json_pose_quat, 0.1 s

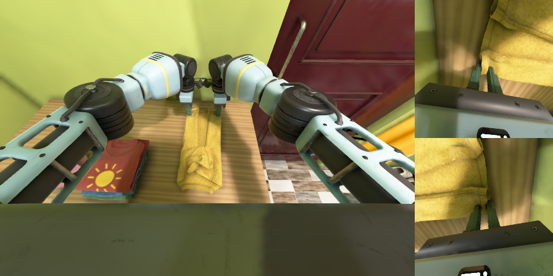R 642 -51 16, -6 -1 -100, 100 -1 -6, 15. L 649 84 15, -6 1 -100, -100 2 6, 16. Base. Head 0 56. Camera 178 0 485, 56 0 -83, 0 -100 0
{"right": {"position": [0.642, -0.051, 0.016], "rotation": [0.017, -0.710, -0.703, 0.022], "gripper": 0.015}, "left": {"position": [0.649, 0.084, 0.015], "rotation": [0.019, 0.699, -0.714, -0.023], "gripper": 0.016}, "base": [0.000, 0.000, 0.000], "head": [0.000, 0.976]}

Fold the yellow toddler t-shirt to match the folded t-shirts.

{"left": {"position": [0.649, 0.084, 0.014], "rotation": [0.018, 0.699, -0.714, -0.023], "gripper": 0.013}, "head": [0.000, 0.974]}
